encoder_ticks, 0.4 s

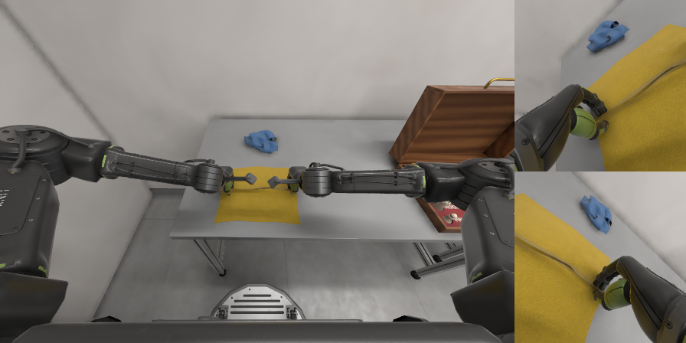R joints 81 43 -103 120 33 -73 91, 467 -129 15, 5 0 -100, 100 0 5, 3, tips 15 38 123, 23 56 125, 6 56 125, -10 41 60, -22 40 55. L joints 93 34 -116 117 40 -69 100, 464 103 15, 0 0 -100, -100 -1 0, 13, tips 15 -33 124, 24 -60 125, 7 -61 125, -10 -41 66, -21 -39 60. Torso joints 345. Base. Head 0 49. Camera 101 0 531, 66 0 -75, 0 -100 0
2965,2534,874,3412,2420,1213,3081,3,15,38,123,23,56,125,6,56,125,-10,41,60,-22,40,55,3101,2439,732,3383,2505,1259,3186,13,15,-33,124,24,-60,125,7,-61,125,-10,-41,66,-21,-39,60,345,0,0,2048,2047,2602

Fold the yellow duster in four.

2965,2533,873,3411,2419,1213,3081,0,15,41,122,23,52,124,6,53,124,-10,41,62,-22,40,55,3101,2438,732,3383,2505,1259,3186,0,17,-54,116,22,-50,122,5,-51,121,-10,-41,61,-21,-39,56,345,0,0,2048,2047,2602
